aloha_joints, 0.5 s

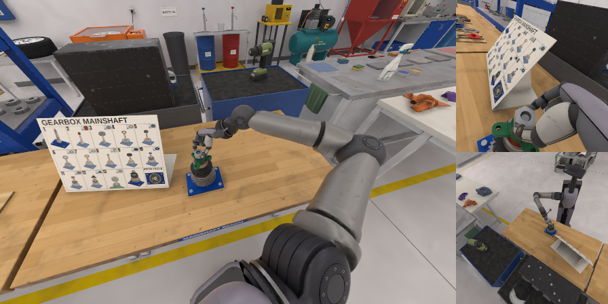R joints 133 81 51 117 -67 -44 25, 463 -168 187, -10 53 -84, 97 23 3, 14, tips 15 21 104, 12 58 105, 5 38 53, -8 37 47. Torso joints 773. Base. Head -35 48. Camera 115 -47 584, 55 -38 -74, -57 -82 0
[2.326, 1.411, 0.894, 2.040, -1.172, -0.762, 0.437, 0.17, 0.015, 0.021, 0.104, 0.012, 0.058, 0.105, 0.005, 0.038, 0.053, -0.008, 0.037, 0.047, 0.773, 0.000, 0.000, 0.000, -0.613, 0.837]

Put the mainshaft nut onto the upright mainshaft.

[2.325, 1.409, 0.893, 2.038, -1.173, -0.761, 0.438, 0.26, 0.015, 0.016, 0.105, 0.012, 0.064, 0.105, 0.005, 0.038, 0.052, -0.008, 0.037, 0.047, 0.773, 0.000, 0.000, 0.000, -0.610, 0.836]
